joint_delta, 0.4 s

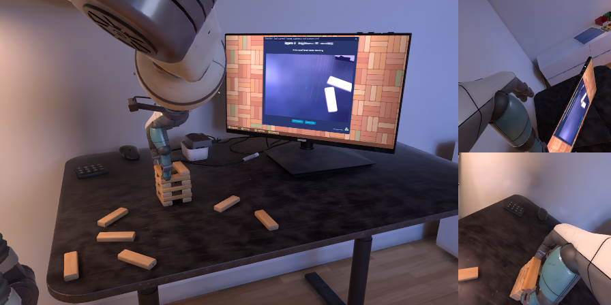R joints 64 54 -94 117 72 -38 -23, 428 -84 93, -1 0 -100, 11 99 0, 47, tips 21 11 153, 22 102 155, 9 55 79. L joints 81 13 -38 83 32 -106 36, 814 33 599, 0 0 -100, -100 0 0, 119, tips 21 14 152, 30 -130 154, 6 -130 154. Torso joints 566. Camera 141 -918 424, 47 82 -32, 86 -50 -1

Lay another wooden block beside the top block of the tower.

R500500500500499498501497t500501500i500500500m500499500 Lt500500500i500500500m500500500
